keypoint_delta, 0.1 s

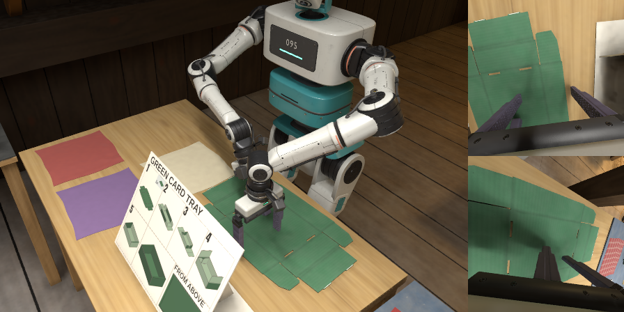R 94 886 926, 32 87 -38, 56 -50 -66, 0. L 68 881 811, 2 100 2, -77 3 -63, 128. Base. Camera 920, 0 59 81, 100 0 0

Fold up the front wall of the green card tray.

R500502499498502502503498496 L500503500501500499499500501 B500500500
